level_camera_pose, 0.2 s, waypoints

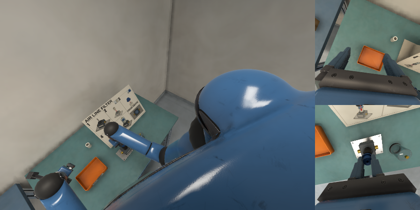R -236 775 260, 0 100 0, 61 0 79, 23. L -471 680 62, -45 87 19, 39 0 92, 94. Base. Camera 1763, 0 80 60, 100 0 0
R441694315500600500561500579023 L382670266455587519539500592094 B500500500

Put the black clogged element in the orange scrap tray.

R446689322494599508569498572000 L400678278463588528560500580078
